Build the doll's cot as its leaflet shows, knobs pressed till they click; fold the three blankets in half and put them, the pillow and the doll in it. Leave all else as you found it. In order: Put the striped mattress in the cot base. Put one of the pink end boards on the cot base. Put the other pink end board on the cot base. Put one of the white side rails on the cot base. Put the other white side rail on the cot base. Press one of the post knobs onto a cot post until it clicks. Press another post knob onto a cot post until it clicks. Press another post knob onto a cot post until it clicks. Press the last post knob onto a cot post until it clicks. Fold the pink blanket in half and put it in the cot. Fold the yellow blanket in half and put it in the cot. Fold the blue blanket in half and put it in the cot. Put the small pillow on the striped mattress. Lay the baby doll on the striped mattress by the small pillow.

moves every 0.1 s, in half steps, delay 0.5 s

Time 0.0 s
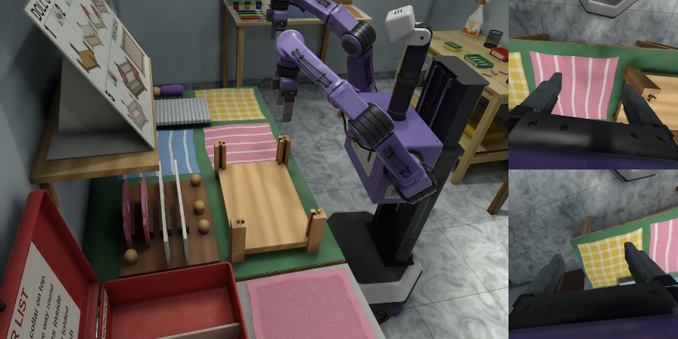C540 R530645608500600500511500401094e593618561 L532664515500600500511500401094e579631449

hold
R500496500 L500496500
R500488500e500488500 L500488500e500488500
R500476500e500476500 L500476500e500476500
R500464500e499462498 L500464500e499462498
R502450499e500452500 L500452500e500452500
R500440500e502446504 L500440500e502444504
R500434500e500442506 L500434500e504442505
R500438500e500444504 L502438499e502442504
R500442500e501446502 L502442499e501444502
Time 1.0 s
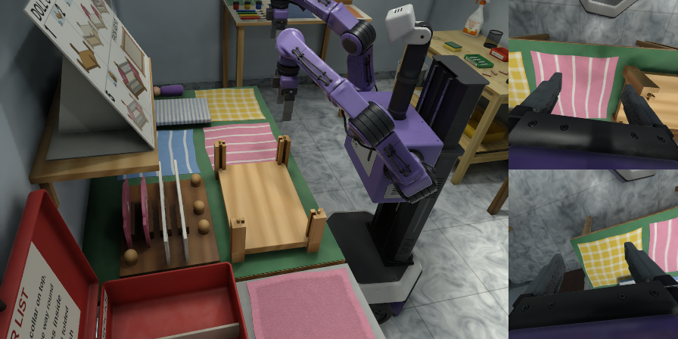C540 R529643609500600500511500401094e593615561 L532662515500600500511500401094e580628449

R500446500e501446502 L500444500e500446500
R500446500e501446502 L500444500e500446500
R500448500e500446500 L500448500e500446500
R502446499e500446500 L500448500e500446500
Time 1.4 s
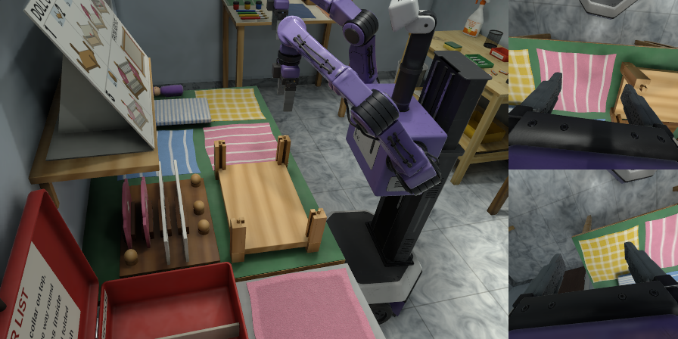C540 R530632609500600500511500401094e593606561 L532651515500600500511500401094e580619450

R502446499e500446500 L500446500e500446500
R500446500e499446498 L500446500e499448498
R500444500e500446500 L500444500e500446500
R500446500e500446500 L500446500e500446500
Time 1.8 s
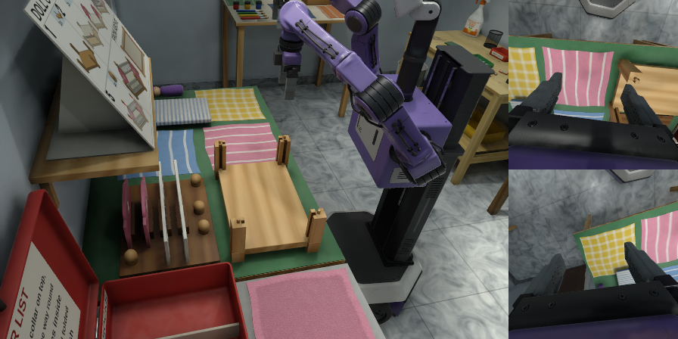C540 R529624609500600500511500401094e593597562 L532643515500600500511500401094e580610450

R500446500e500446500 L500446500e500446500
R500448500e499446498 L500448500e499446498
R500446500e499446498 L500446500e499446498
R500446500e500446500 L500446500e500446500
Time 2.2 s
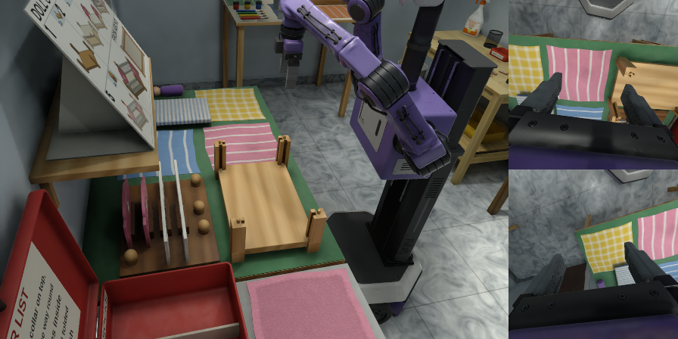C540 R530615609500600500511500401094e593588562 L532634515500600500511500401094e580601450

R500446500e500446500 L502446499e500446500
R500454500e500448496 L502454499e498448496
R500464500e499454492 L500464500e495456493
R502478499e499470492 L500478500e496472495
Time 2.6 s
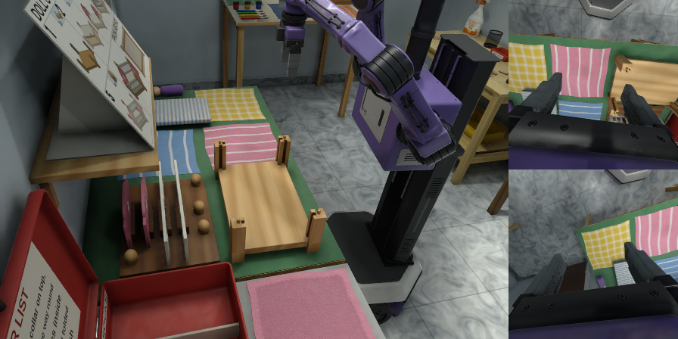C540 R530606609500600500511500401094e593579562 L532625515500600500511500401094e580592450

R499490498
hold
hold
hold
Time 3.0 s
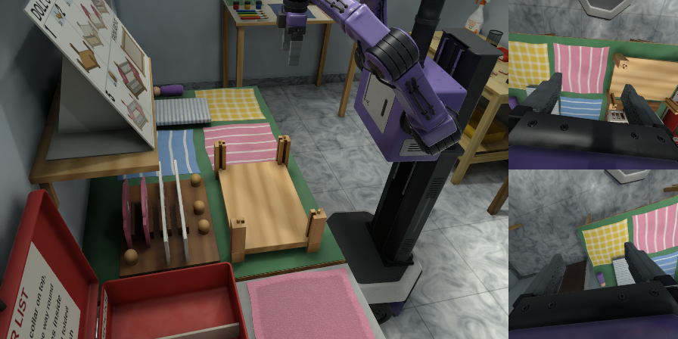C540 R530597609500600500511500401094e593570561 L532615515500600500511500401094e580583449

L501500497
L499502487
L500504474
L498506455500498500500
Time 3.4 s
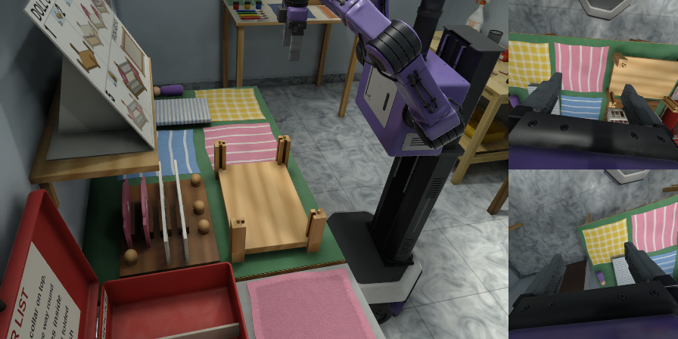C540 R529596608500600500511500401094e592569560 L532614515500600500511500401094e579581449

L498510438
L496512419
L496516404500498500500
L497518395500496500500
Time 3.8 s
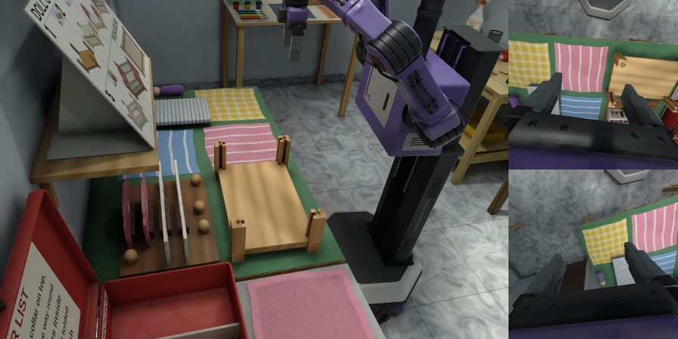C540 R529596609500600500511500401094e592569560 L532615513500600500511500401094e580582447

L497518390
L497518390499496498500
L497518390
L497518390500496500500
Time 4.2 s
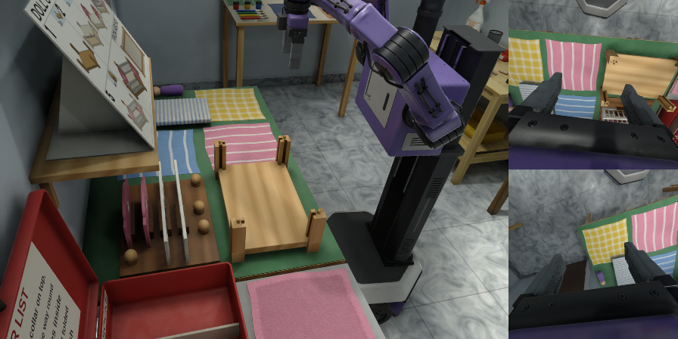C540 R529596609500600500511500401094e592569560 L532617501500600500512500401094e582583437

L497518390500496500500
L496518389500494500500
L497512410500494500500
L499506446
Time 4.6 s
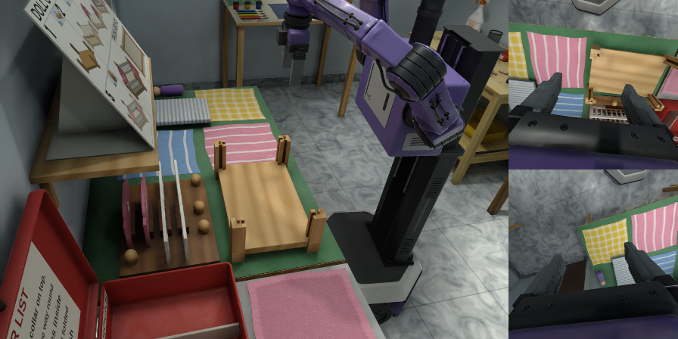C540 R530595608500600500511500401094e592569560 L531620483500600500514500401094e587586424

L500502478498498501500
hold
hold
hold
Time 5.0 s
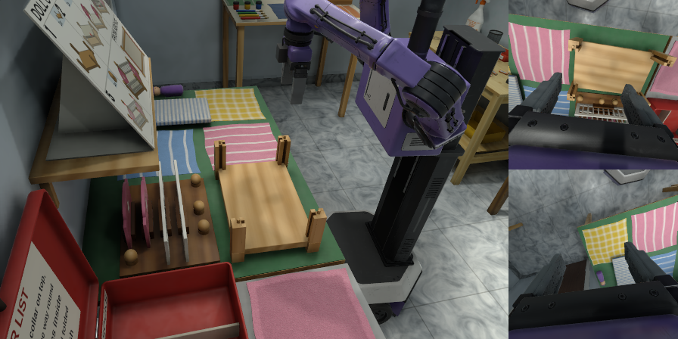C540 R530595608500600500511500401094e592569560 L530623465500600501517501401094e593589413

hold
hold
R496504502500502500500
R492514501498504501500
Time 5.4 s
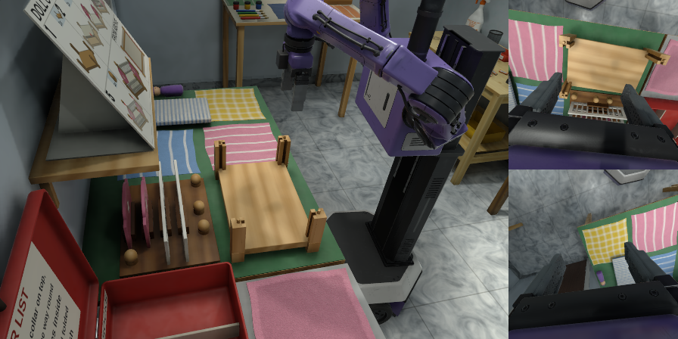C540 R529596609500600500511500401094e592569560 L530623462499600500518501402094e594590412

R484526503496508502500e498498505
R476538504495512504500e498498510
R467550505493516505500e495498513
R461564506492520508500e493500514
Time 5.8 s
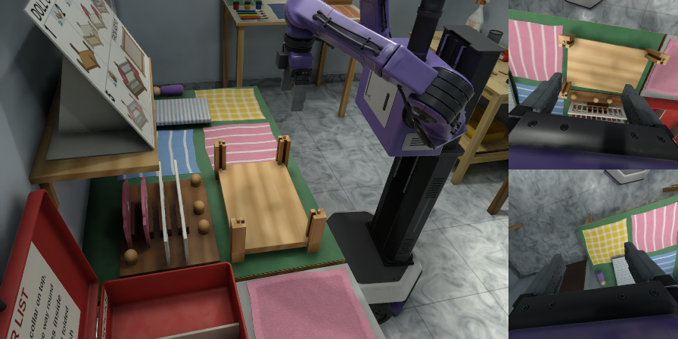C540 R529596608500600500511500401094e592569560 L530623462499600500518500402094e594590412

R456576508492524508500e489498515
R452588510495526509500e488498518
R450600510495528509500e486500519
R449612513498530510500e485500521
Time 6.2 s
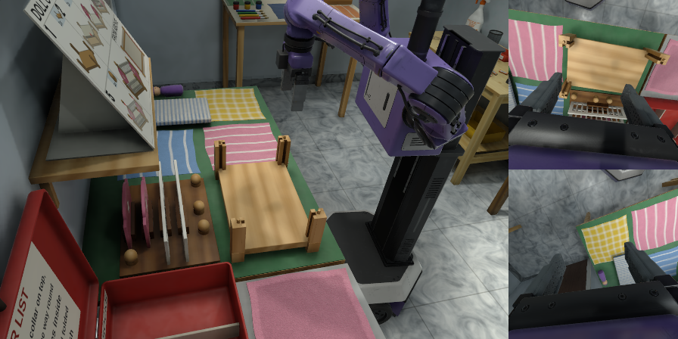C540 R526601609498600498505498400094e591569562 L530623462499600500518500402094e594590412

R451622512500530511500e484502524
R453630513503530512500e484502524
R457638512505530513500e483502527
R463640509508528514500e484502529
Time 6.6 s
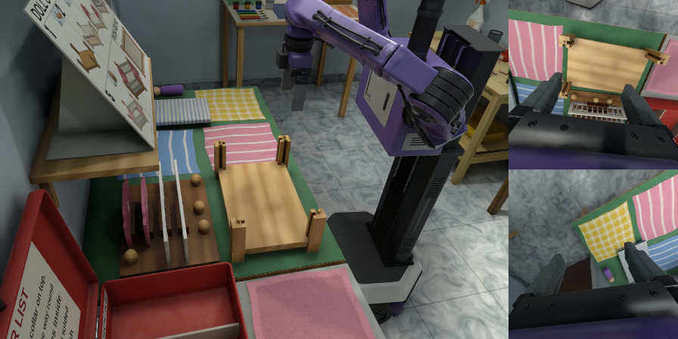C540 R517617611493600494488493401094e589568565 L530623462499600500518500402094e594590412

R469642504511524515500e484502529
R473640498512520519500e482504529
R477636492513518521500e483504531
R481626486513520525500e483504531
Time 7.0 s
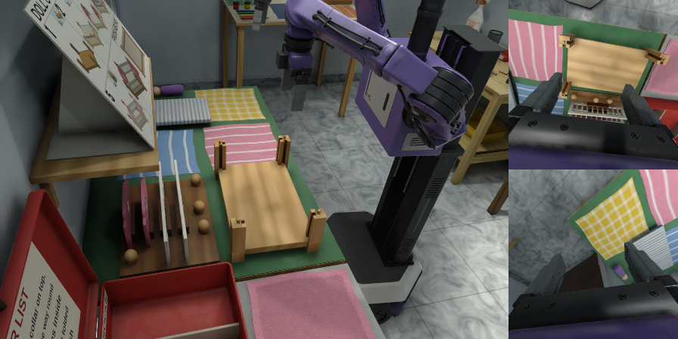C540 R509639613486599497472493404094e587569569 L530623462499600500518500402094e594590412

R481612482511522530500e484506533
R476592475505528537500e484506535
R471574467496532543500e486506539
R465554458488536549500e487508540
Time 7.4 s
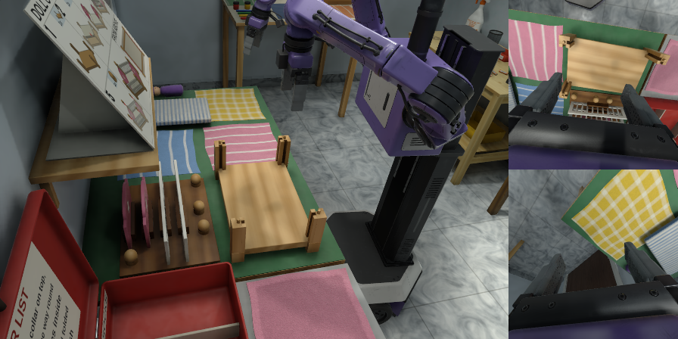C540 R505660613478597505462496408094e583569574 L530623462499600500518500402094e594590412

R461536449479538552500
R460520437469536554500e489508540
R464508426461532556500e489508540
R469496417454526554500e489510540
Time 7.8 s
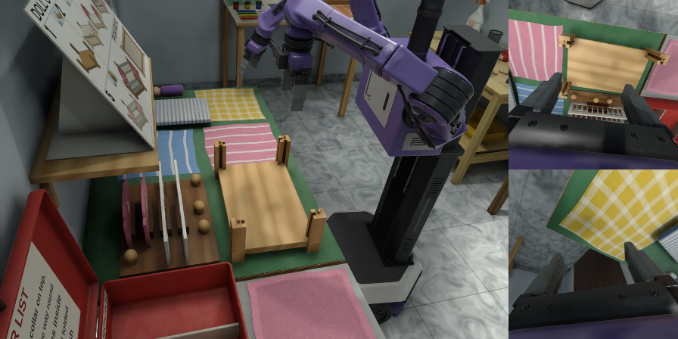C540 R501677610462591513449491414094e580570580 L530623462499600500518500402094e594590412

R477486414448522552500e490510537
R483476414444518548500e491510536
R490470415442514542500e492510534
R494464420442510538500e494510531
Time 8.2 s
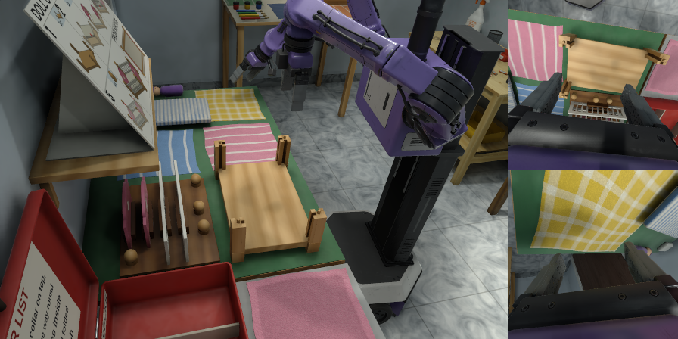C540 R494682599436576511440458432094e578572586 L530623462499600500518500402094e594590412

R499464426444508532500e494510526
R503464436449506528500e495508524
R505466446456504523500e496508521
R507470456462502518500e496506517
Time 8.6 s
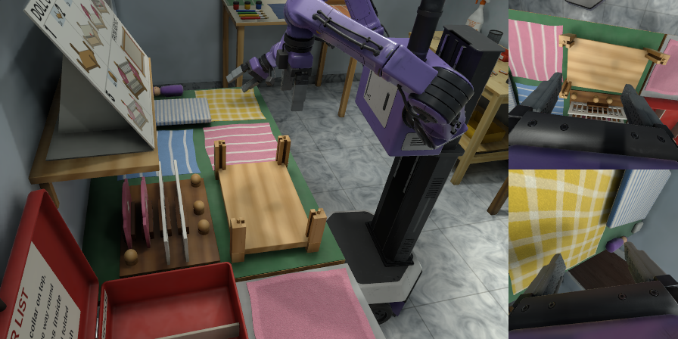C540 R491679586420559499448429453094e577573591 L530623462499600500518500402094e594590412

R506476467471502512500e497504512
R506484478478502509500e498504510
R503490488e499502507
R502496495494500502500e499502503
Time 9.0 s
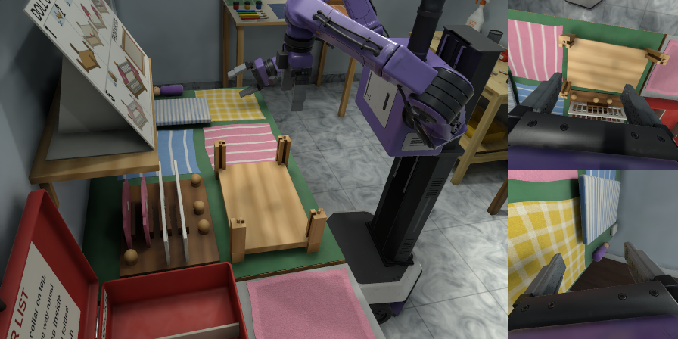C540 R491673575410543488460411479094e576575595 L530623462499600500518500402094e594590412

hold
hold
hold
R496504500500500500497
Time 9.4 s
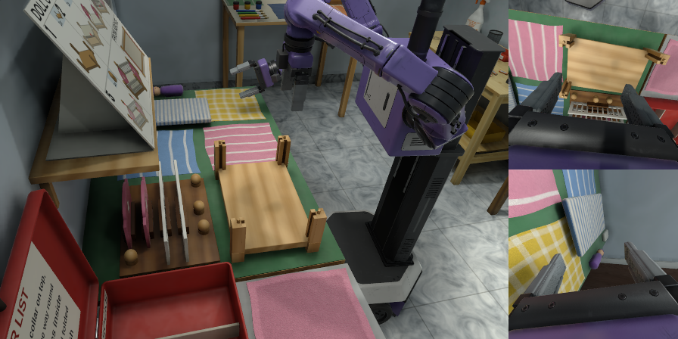C540 R492670570408534483466406494094e576575597 L530623462499600500518500402094e594590412

R490510498501500502491
R483520496
R478526494499500503491
R474536494499500503500
R466540492498500505491
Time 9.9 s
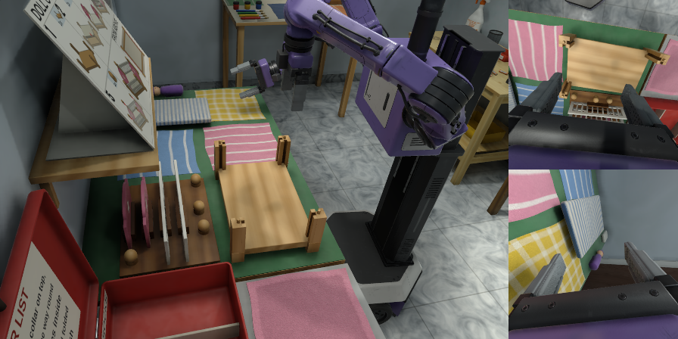C540 R492670570408534483466406494091e575576597 L530623462499600500518500402094e594590412

R465546493
R462546492500498504491
R462546492500498504500
R462546492500500504491
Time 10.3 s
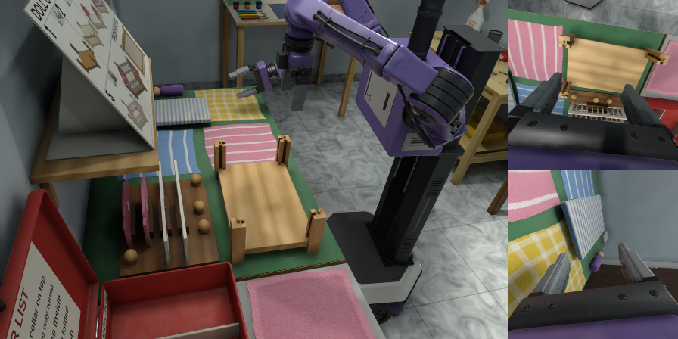C540 R489673569407533483467406494076e570579596 L530623462499600500518500402094e594590412

R462548492498500505500
R464546491498500505494
R466542492
R472536495500500504497
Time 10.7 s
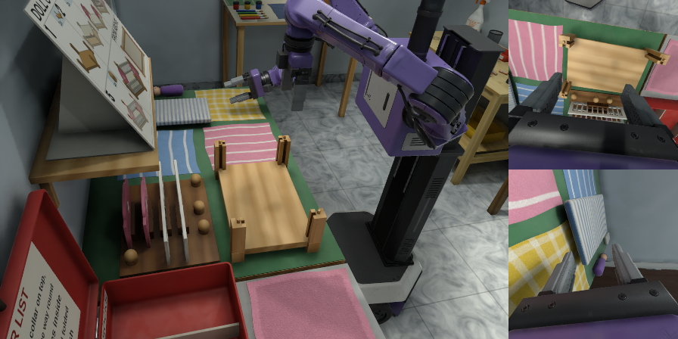C540 R482681568406530482470405494058e561587595 L530623462499600500518500402094e594590412

R479528496
R483520496
hold
hold
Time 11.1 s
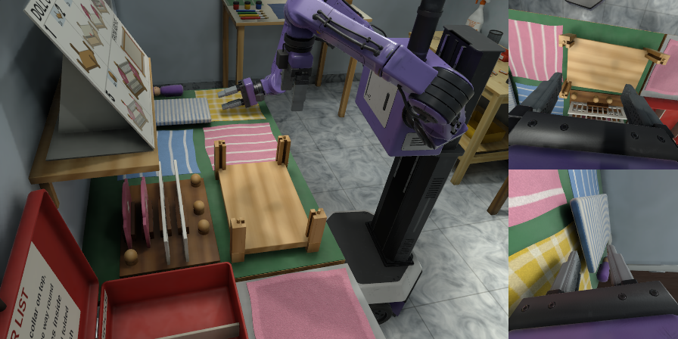C540 R476689567406528482473404495043e554596593 L530623462499600500518500402094e594590412

hold
R500500500
hold
hold
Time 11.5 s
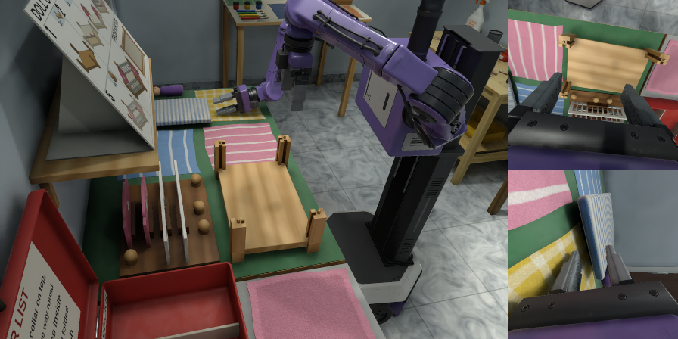C540 R473693566405526482474403495040e551600592 L530623462499600500518500402094e594590412

hold
R500502500
hold
R500504500
R500504500
R500504500
R500504500
R500504500
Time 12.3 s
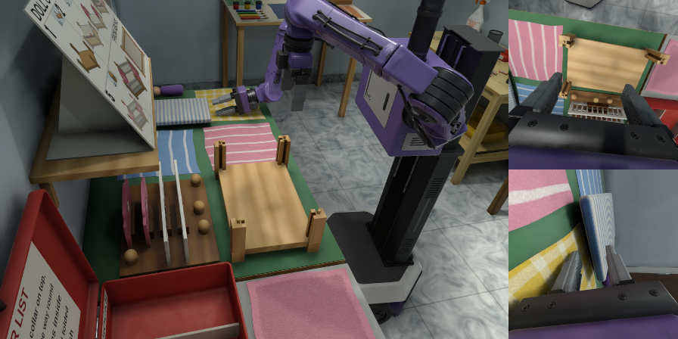C540 R473694566405526482474404495040e551601592 L530623462499600500518500402094e594590412

R500506500
hold
R500500500
hold
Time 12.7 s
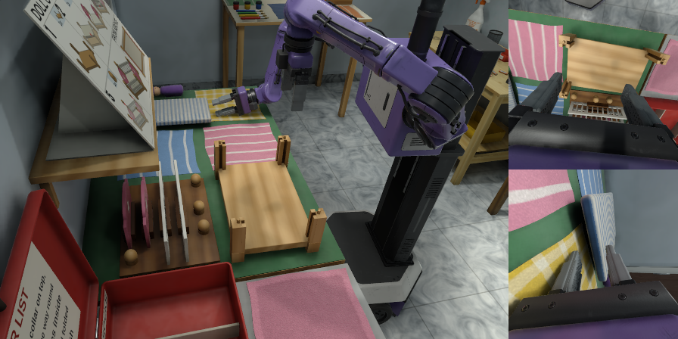C540 R473694566405526482474403495040e550601592 L530623462499600500518500402094e594590412

hold
hold
hold
hold
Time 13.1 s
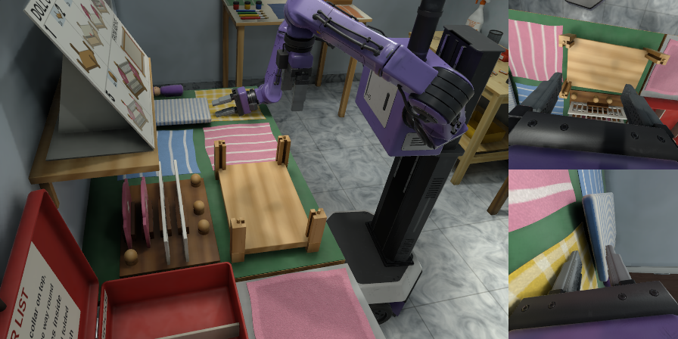C540 R473695566405526482475403495040e550602592 L530623462499600500518500402094e594590412

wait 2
R500498500
R497498499
R495496498499500503500
R490496498
R490498498
R488498497500500500500
R488498497
R486498497
R488500497
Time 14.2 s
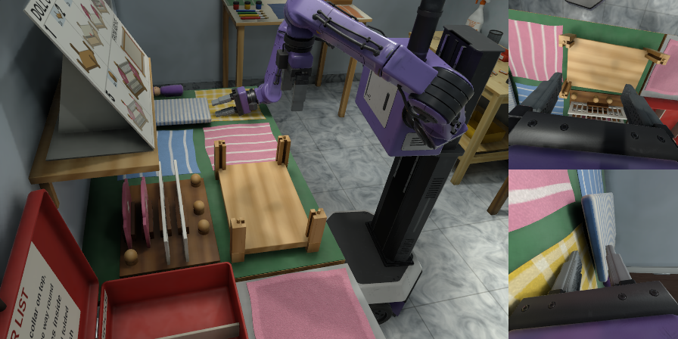C540 R472694566405526482475403495040e550602592 L530623462499600500518500402094e594590412

R488500497
R487500495
R485498495
R485500495
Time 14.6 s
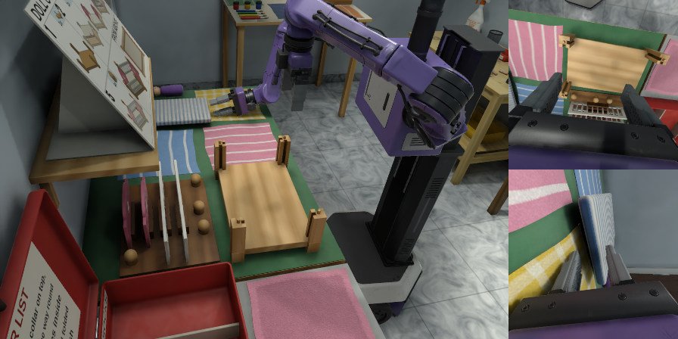C540 R470694565405525482475403495040e550602591 L530623462499600500518500402094e594590412

R488500497
R488500497
R488500497
R487500495
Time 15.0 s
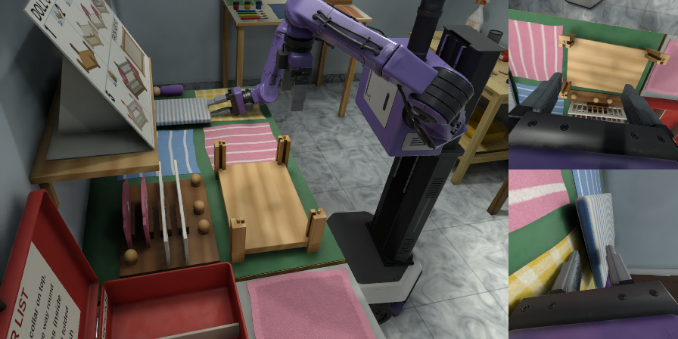C540 R467694565405525482475403495040e549603591 L530623462499600500518500402094e594590412

R485500495
R486500497
R488500497
R488498497
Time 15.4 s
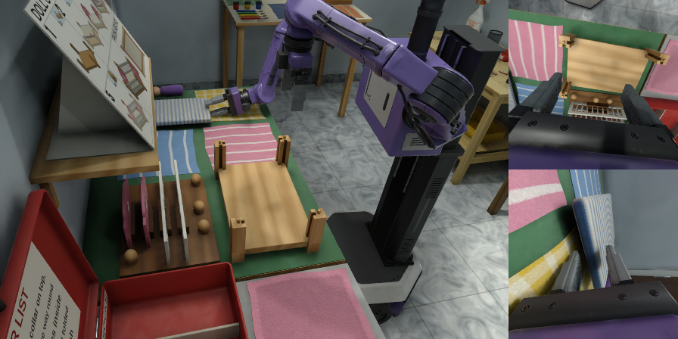C540 R465694564405525482475403495040e549604591 L530623462499600500518500402094e594590412

R487498495
R487500495
R488500497
R490500498
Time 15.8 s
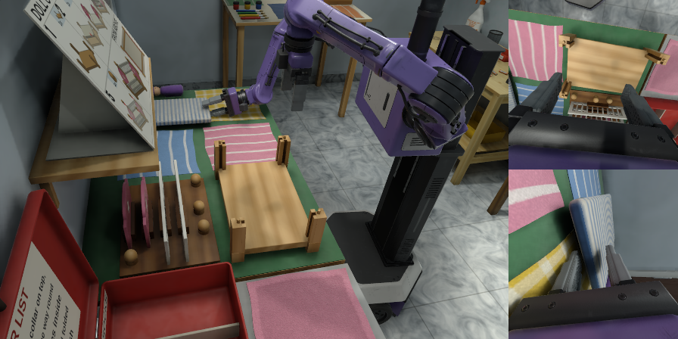C540 R463694563405525482475403495040e548605590 L530623462499600500518500402094e594590412

R493500499
hold
hold
hold
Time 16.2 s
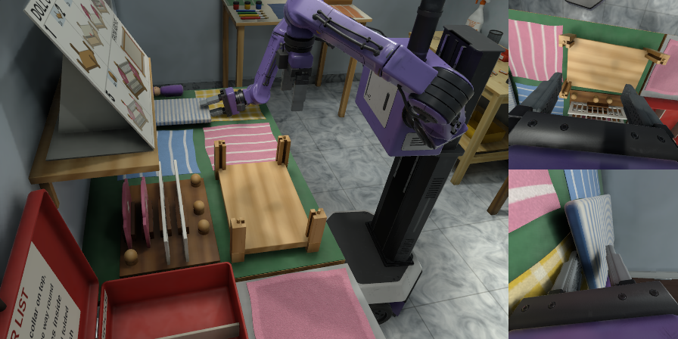C540 R461694563405525482475403495040e548606590 L530623462499600500518500402094e594590412

R497498499501500502497
R496496500500500504493
R493494499
R491494499498500505497
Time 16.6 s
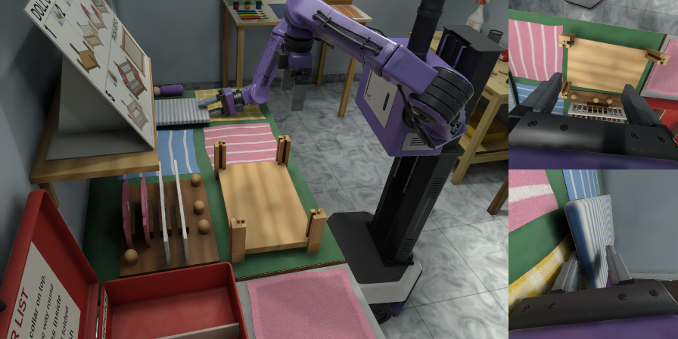C540 R460694562405525482475403495040e548606590 L530623462499600500518500402094e594590412

R491494499498500505500
R493494499498500505497
R496492500499500507500
R496490500499500507497
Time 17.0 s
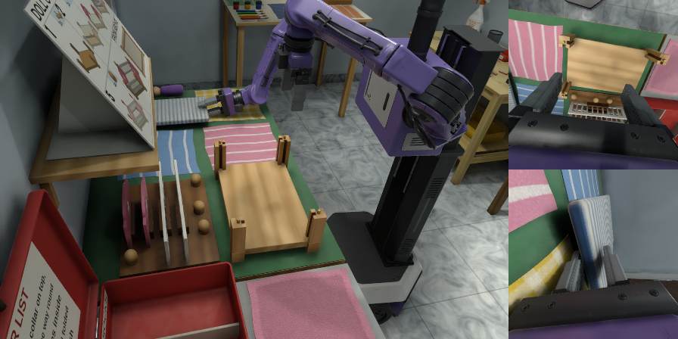C540 R459693562405524482477403495030e548607590 L530623462499600500518500402094e594590412

R498490501499500509500
R498490501499500509493
R500490500499500509500
R500490500499500507500
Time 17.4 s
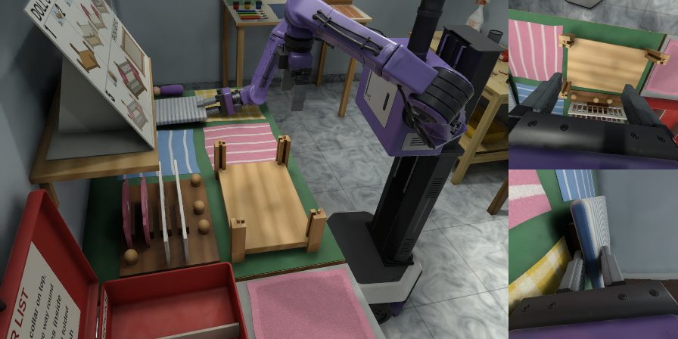C540 R458692562404521482480402496027e547607590 L530623462499600500518500402094e594590412

hold
R500494500499500503493
hold
hold
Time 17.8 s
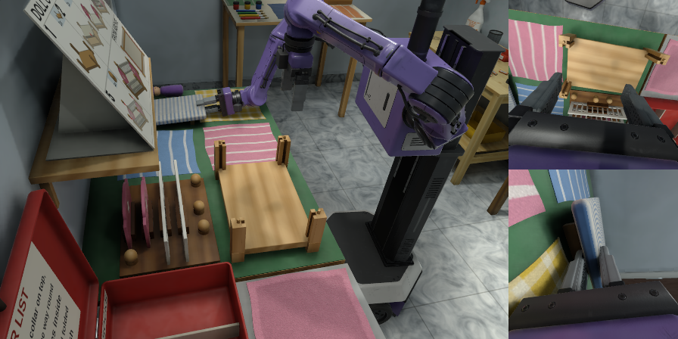C540 R457691562403516481485401497023e547608589 L530623462499600500518500402094e594590412

hold
hold
hold
R500494500
